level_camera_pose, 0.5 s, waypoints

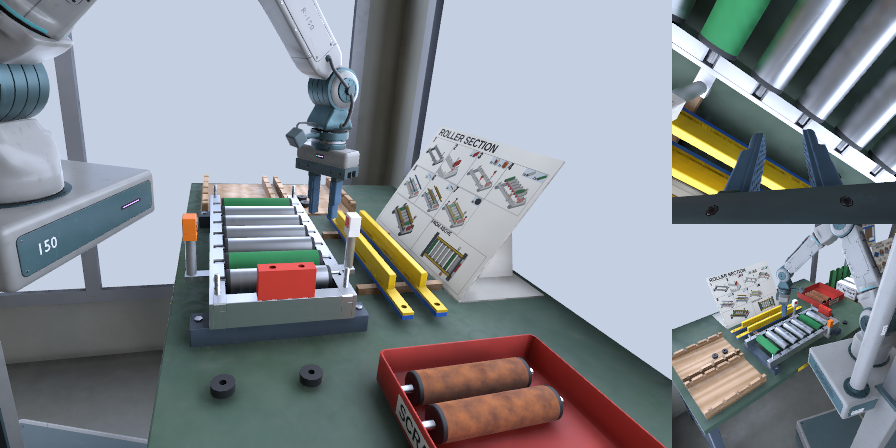R -3 250 758, 0 100 1, -83 -1 56, 34. Base. Camera 367, 3 34 94, 100 -9 0
R499562439500600501417499556034 B500500500

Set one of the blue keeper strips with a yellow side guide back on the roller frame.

R528569459500600501402500482034
